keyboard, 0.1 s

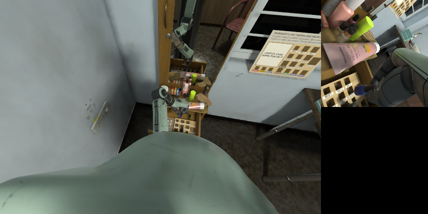R 143 798 422, 17 94 -29, 94 -8 32, 2, tips 19 41 148, 22 71 150, 8 53 76, -14 51 68. Base. Camera 1005, 0 86 51, 100 0 0

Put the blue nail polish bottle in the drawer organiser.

> d11 f13 s17 k1 x2
